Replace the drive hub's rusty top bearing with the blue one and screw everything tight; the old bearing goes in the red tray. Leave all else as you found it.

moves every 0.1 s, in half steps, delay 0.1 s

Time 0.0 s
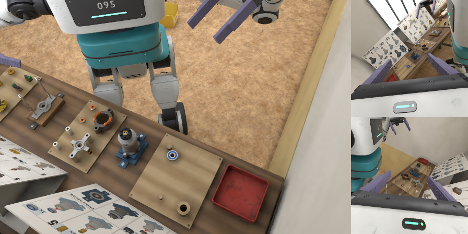C558 R385641369593536493497489401128e315661434 L511626391429543444457537582128e570665460

hold
Le499506490
Le496514470
Le494518458
Le491518454
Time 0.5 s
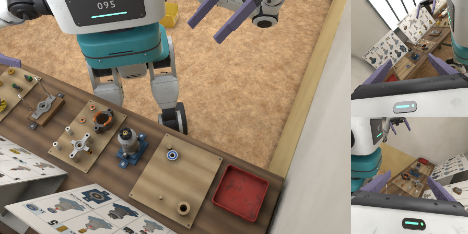C558 R385641369593536493497489401128e315661434 L511626391429543444457537582128e569667454

Le489516453
Le488514450
Le488514448
L492506493498504492460e493502455
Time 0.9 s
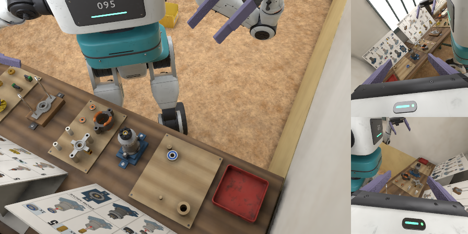C558 R385641369593536493497489401128e315661434 L511626391429543444457537582128e567671443

L478514481492510477460e508480473
L463524468486518463460
L451530460483526452500
L449532456484530450460
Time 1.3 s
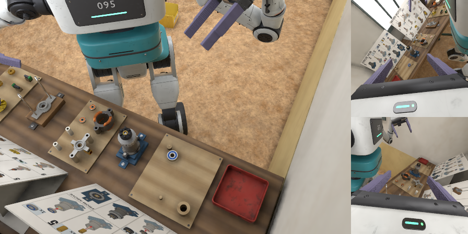C558 R385641369593536493497489401128e315661434 L504631384435556449480553583101e571662438

L454530459486530456460e532414479
L458526463487530461500e514432450
L458524463489530462500e494450419
L458524461489532462500e473464396
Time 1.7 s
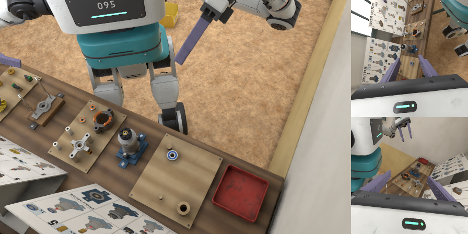C558 R385641369593536493497489401128e315661434 L494638376445572457518560578061e575646427

L455526462490536460500e461470392
L450530459491542458500e456456401
L445532454494548458500e453442410
L446532452496550457500e442446411
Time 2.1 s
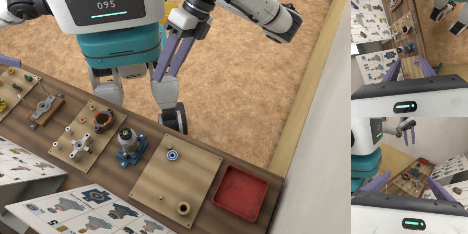C558 R385641369593536493497489401128e315661434 L483644367459585468559552562061e565636405

L448532453497552460500e430456416
L445532454499554461500e430450427
Re500498500 L445532454502556462500e430434441
L445530454505556466500e427424451
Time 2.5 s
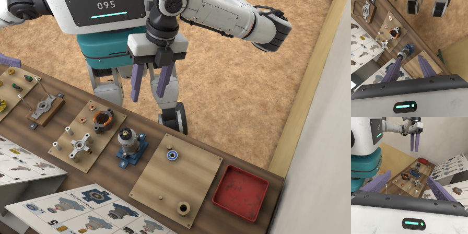C558 R385641369593536493497489401128e315661434 L472651356477596483591527530061e550624388

L445530454507556470500e417426456
L447528455511556472500e406440460
L452524458511552476500e406454467
L463518468510540482500e423468478
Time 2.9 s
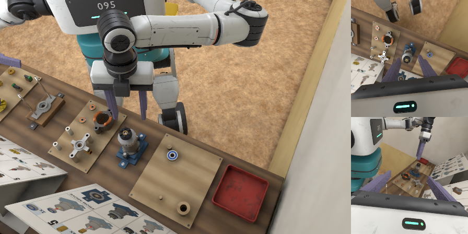C558 R385641369593536493497489401128e315661434 L461658346495600497600504491061e530610379

L476512482506526489500e448482487
L487506491502512496500e480494496
hold
hold
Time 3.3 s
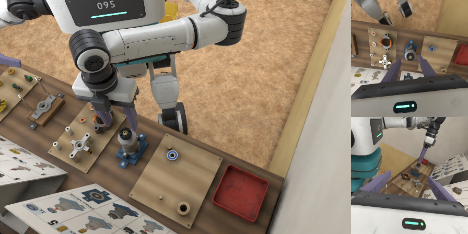C558 R385641369593536493497489401128e315661434 L458659344500600500598500480061e523608378

hold
L499506497500522500484
L502514496500548500500
L503522495499566502500
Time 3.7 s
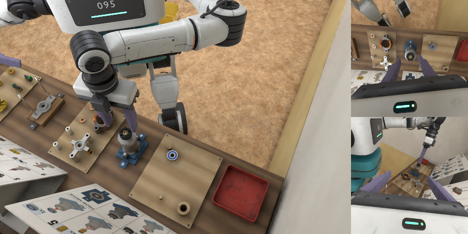C558 R385641369593536493497489401128e315661434 L458661343500600500593500463061e523609377

L503526495499570502500
L502532496500548500500
L500536500500522500500
L500530500500508500500
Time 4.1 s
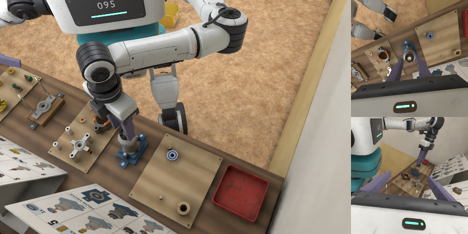C558 R385641369593536493497489401128e315661434 L458668343500600500573500432045e524614377

L500520500
L500512500
hold
hold
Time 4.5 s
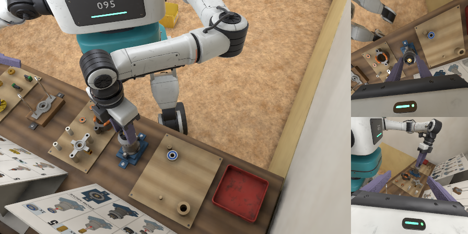C558 R385641369593536493497489401128e315661434 L458671343500600500572500431045e524616377

hold
L500500500500500500460
L500500500500500500460
L500500500500500500460
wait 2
L500500500500500500490
L500498500500474500490
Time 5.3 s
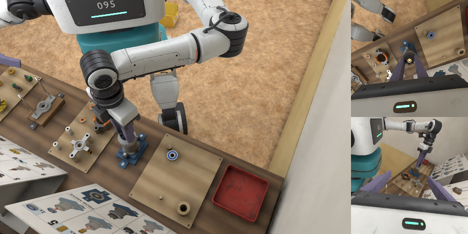C558 R385641369593536493497489401128e315661434 L458671343500600500572500431032e524616377

L500498500500430500490
L500498500500402500500
L500498500501392498500
L500498500501390498500
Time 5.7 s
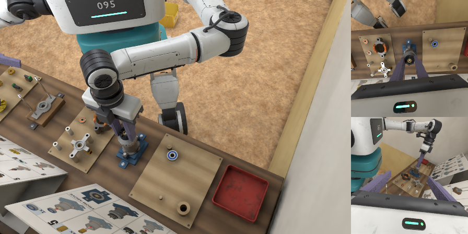C558 R385641369593536493497489401128e315661434 L458671343500600500598500479032e524615377

L500498500500390500500e501484503
L500498500500392500500
L500498500500392500500
L499498502500390500500
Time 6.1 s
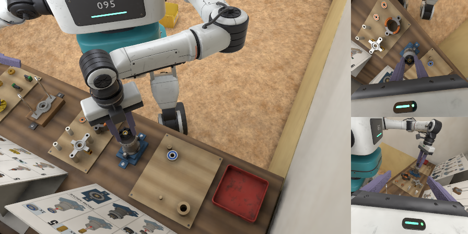C558 R385641369593536493497489401128e315661434 L458671343500600500581500559032e524612377

L499498502500390500500
L500498500500392500500
L500498500502392501500
L500498500500390500500
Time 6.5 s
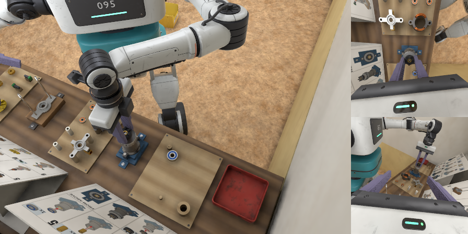C558 R385641369593536493497489401128e315661434 L458671343500600500511500599032e524610378

L499498502500390500500
L499498502500392500500e502482505
L500498500500392500500
L500498500500390500500
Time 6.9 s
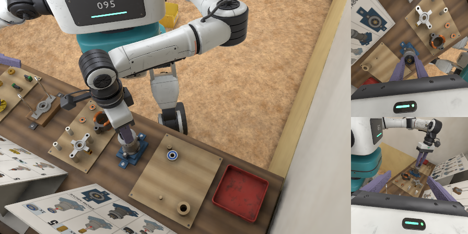C558 R385641369593536493497489401128e315661434 L458670343500600500434500575032e524607378

L500498500500390500500
L500498500500392500500
L500498500500392500500
L500498500500390500500
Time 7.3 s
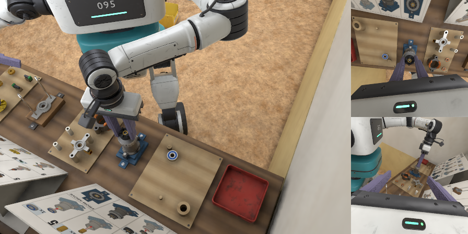C558 R385641369593536493497489401128e315661434 L458670343500600500400500501032e524604379

L500498500500390500500e496476507
L500498500500390500500
L498498499501392498500
L498498499501392498500
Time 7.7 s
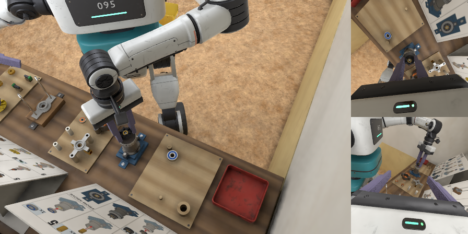C558 R385641369593536493497489401128e315661434 L458670343499600500432500426032e523600380

L500498500498390499500
L500498500498416499500
L500498500500460500500
hold
